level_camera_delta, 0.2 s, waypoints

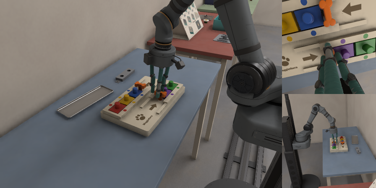R 69 489 786, -6 100 3, 1 -3 100, 31. Base. Camera 555, 0 54 84, 100 0 0

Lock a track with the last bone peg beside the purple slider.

R500485500500500500500 B500500500
